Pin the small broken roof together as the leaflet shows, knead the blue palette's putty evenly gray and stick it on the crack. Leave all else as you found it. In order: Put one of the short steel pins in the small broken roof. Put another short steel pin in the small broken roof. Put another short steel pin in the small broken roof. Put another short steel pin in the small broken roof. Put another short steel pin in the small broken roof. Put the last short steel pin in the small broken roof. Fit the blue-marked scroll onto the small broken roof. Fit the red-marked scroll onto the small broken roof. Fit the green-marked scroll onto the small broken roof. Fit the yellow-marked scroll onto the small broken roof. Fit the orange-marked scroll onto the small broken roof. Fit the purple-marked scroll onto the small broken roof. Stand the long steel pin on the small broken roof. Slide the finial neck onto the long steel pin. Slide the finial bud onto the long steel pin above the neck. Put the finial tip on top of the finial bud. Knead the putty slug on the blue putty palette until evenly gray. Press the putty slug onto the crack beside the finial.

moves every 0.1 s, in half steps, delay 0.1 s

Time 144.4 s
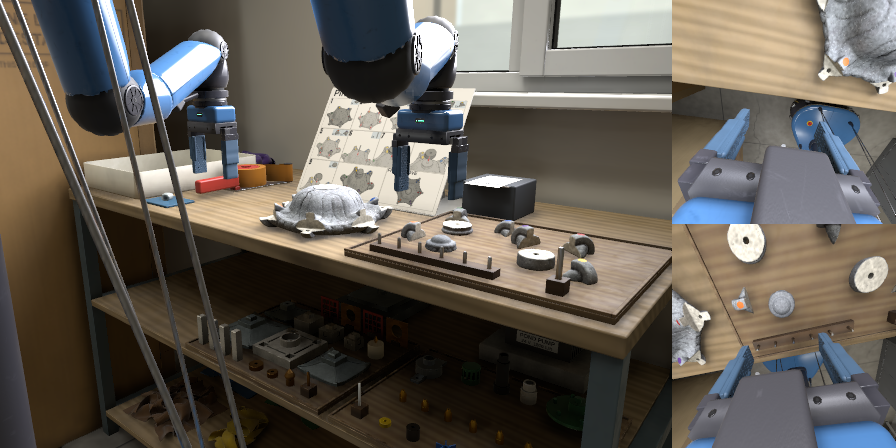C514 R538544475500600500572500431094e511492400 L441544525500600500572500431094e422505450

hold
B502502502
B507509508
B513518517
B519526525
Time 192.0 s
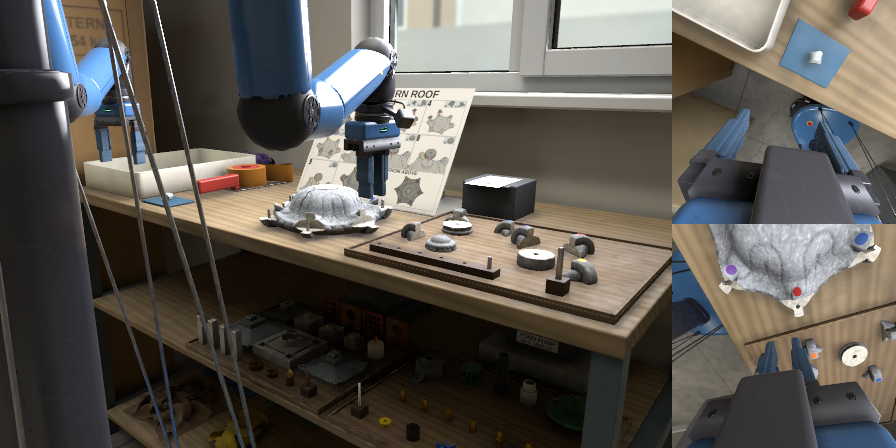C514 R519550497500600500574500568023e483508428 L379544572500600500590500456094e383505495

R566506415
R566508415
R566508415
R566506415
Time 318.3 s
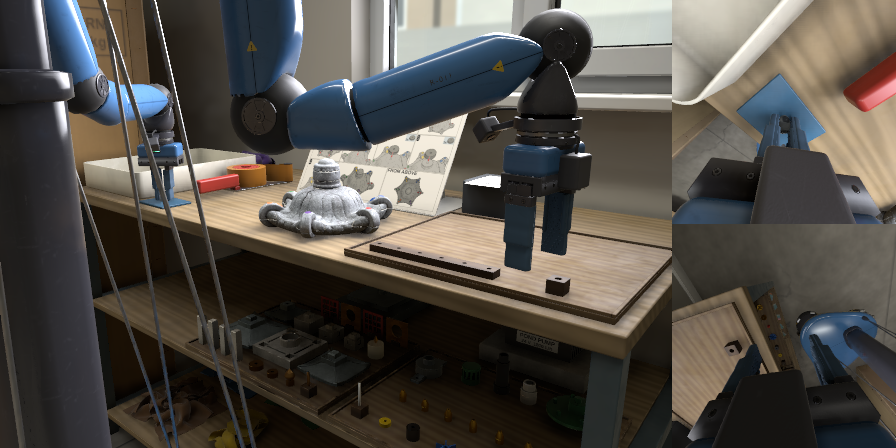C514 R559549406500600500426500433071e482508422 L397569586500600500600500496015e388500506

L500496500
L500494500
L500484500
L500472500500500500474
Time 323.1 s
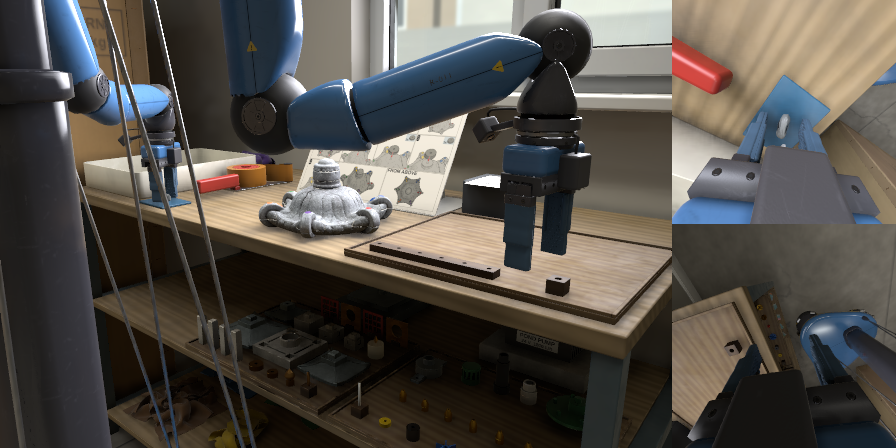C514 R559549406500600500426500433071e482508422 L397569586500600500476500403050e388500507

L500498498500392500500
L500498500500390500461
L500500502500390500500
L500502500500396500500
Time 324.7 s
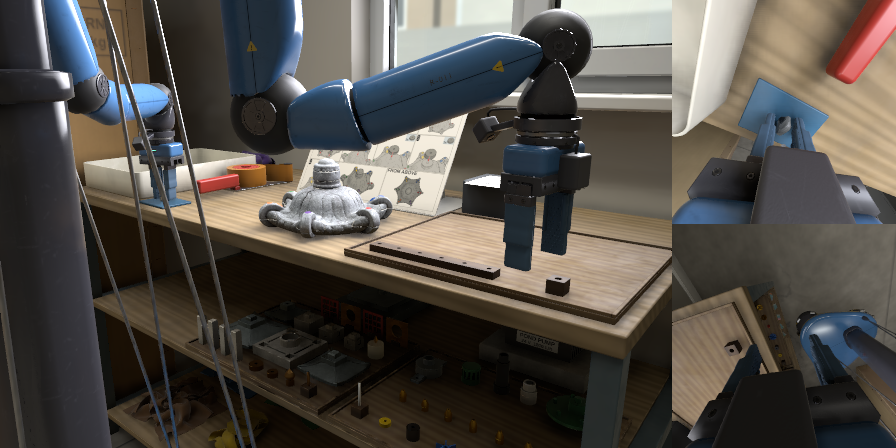C514 R559549406500600500426500433071e482508422 L397568585500600500592500460026e388500507

L500462500
L500460500
L500474500
L500494500
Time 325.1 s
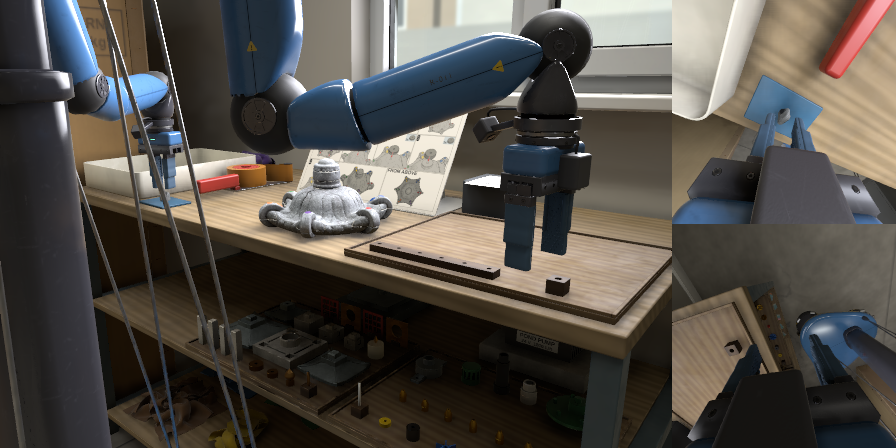C514 R559549406500600500426500433071e482508422 L397561585500600500592500460026e388501506

L500514500
L500526500
L500534500
L500538500
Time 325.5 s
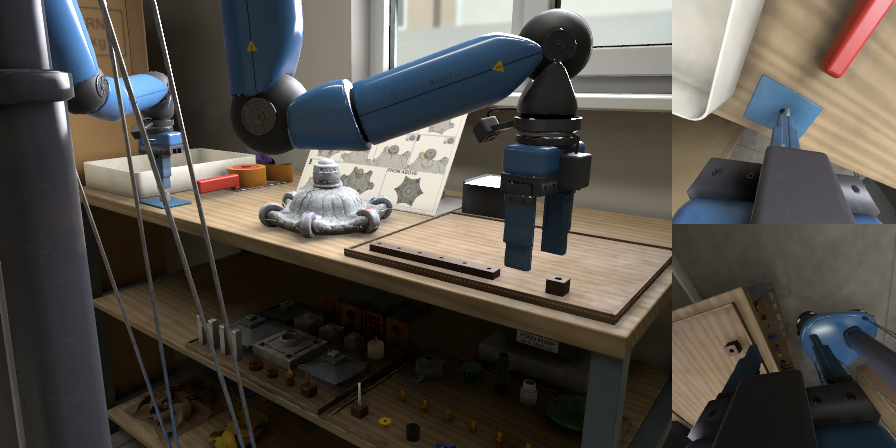C514 R559549406500600500426500433071e482508422 L397563585500600500592500460000e388501506

L498538500
L498542496
L499538494
L499532494498500500530
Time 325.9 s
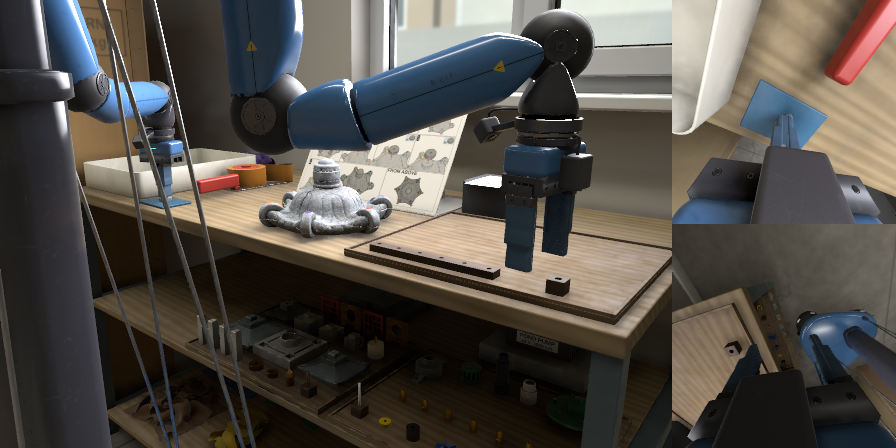C514 R559550406500600501426500433071e482508422 L397567586500600501592501460000e388500507

L499516494
L499498494496506500540
L498486496498536500540
L498478498500568500530
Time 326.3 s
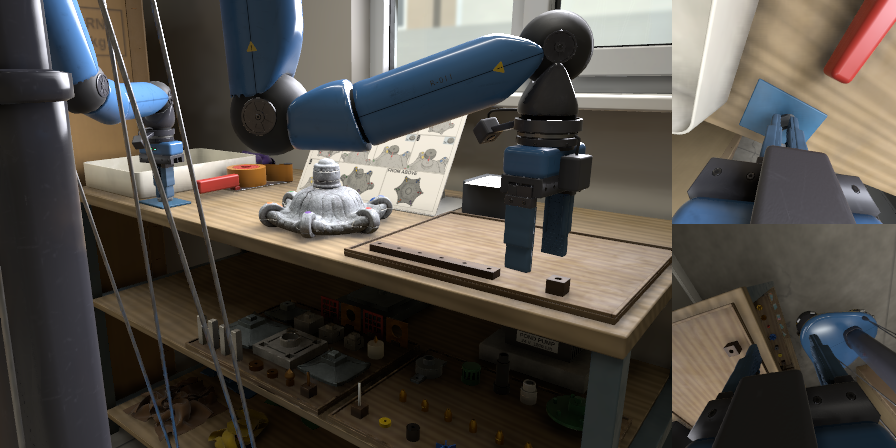C514 R559550406500600500426500433071e482508422 L397567586500600500591500458020e388501506

L500480498500590500500
L500486498500604500500
L500494500500612500500
L500500502500612500500
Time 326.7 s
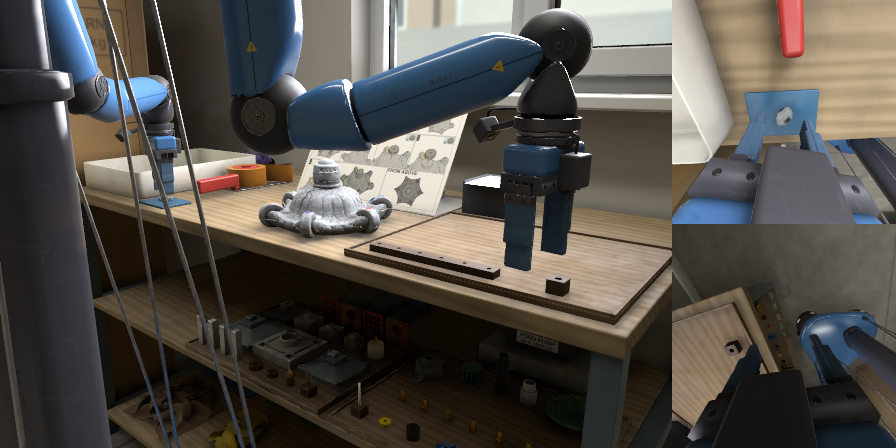C514 R559549406500600500426500433071e482508422 L397563585500600500547500412050e388501506

L500500502500608500500
L500500500500598500500
L500500498500558500500
L500498498502520500500
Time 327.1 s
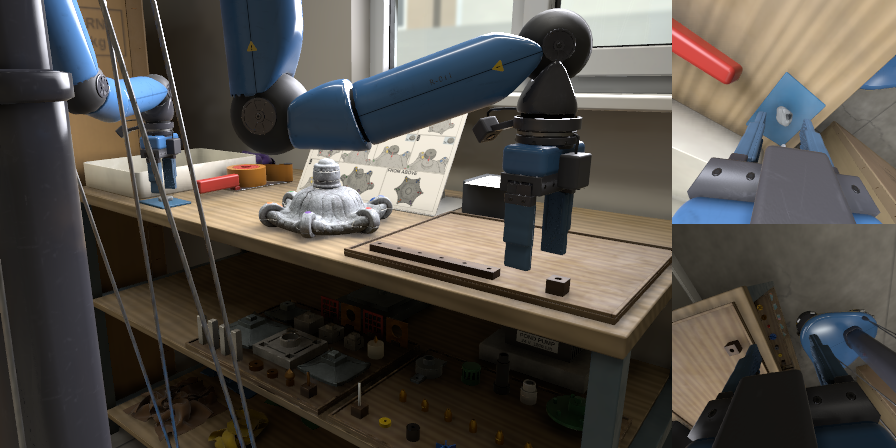C514 R559549406500600500426500433071e482508422 L397564586500600500468500405050e388501506

hold
hold
L500500500498454500500
L502500500498410500500
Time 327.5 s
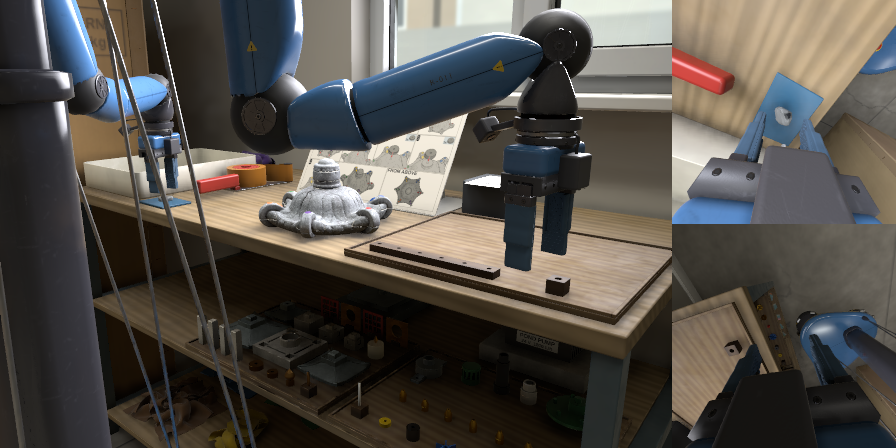C514 R559549406500600500426500433071e482508422 L397563585500600501459501409050e388501506

L502500500500396500500
L502500500500396500500
L502500498500396500500
L502500498500396500500
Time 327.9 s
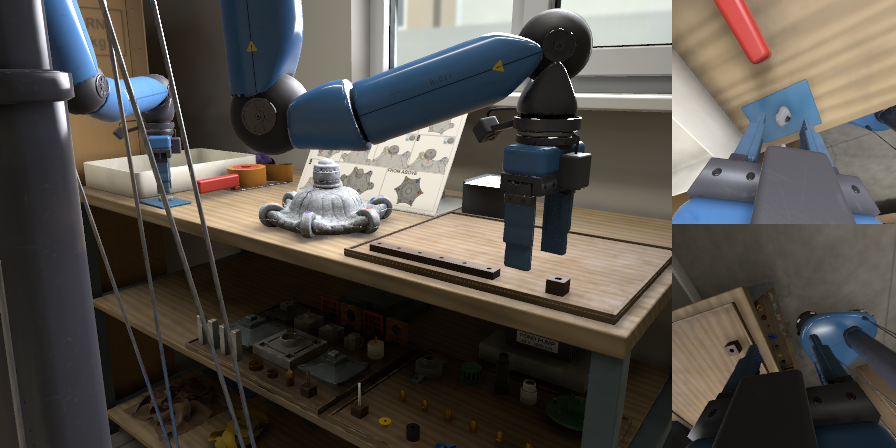C514 R559549406500600500426500433071e482508422 L397563585500600500532500405050e388501506

L502500500500396500500
L502500500500396500500
L500500500500396500500
L500502498500400500500
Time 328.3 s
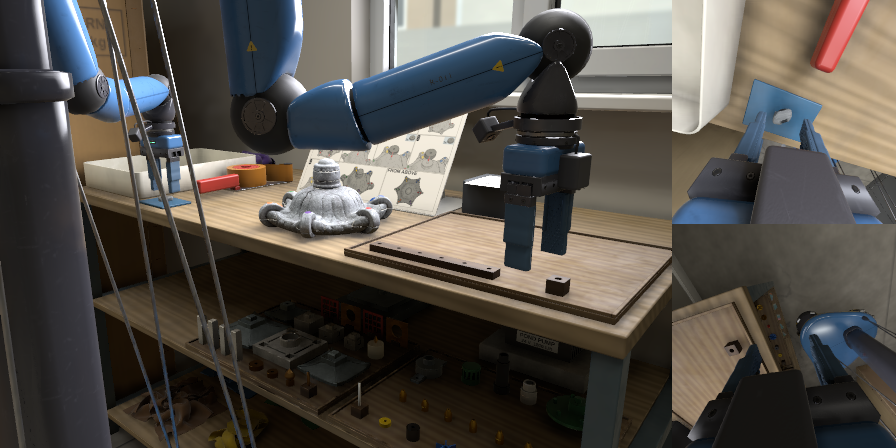C514 R559549406500600500426500433071e482508422 L398563585500600500590500457050e388501506

L500512498500426500500
L502524500500456500466
L500524500500480500500
L500520500
